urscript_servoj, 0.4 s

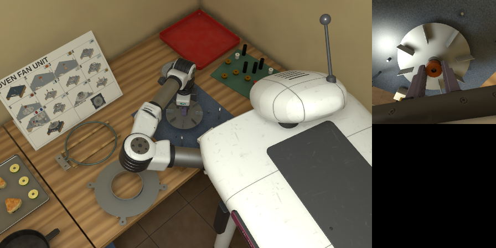R joints -75 106 84 129 73 84 -111, 601 54 118, 0 0 -100, 84 -54 0, 28. Torso joints 641. Base. Camera -189 450 1311, 50 -26 -83, -45 -89 0
servoj([-1.3169, 1.8550, 1.4639, 2.2506, 1.2806, 1.4701, -1.9356])
rq_move(191)
set_torso([0.641])
set_base([0.000, 0.000, 0.0000])

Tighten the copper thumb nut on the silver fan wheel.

servoj([-1.3017, 1.7475, 1.4211, 2.2517, 1.3411, 1.5699, -1.0347])
rq_move(255)
set_torso([0.643])
set_base([0.000, 0.000, 0.0001])
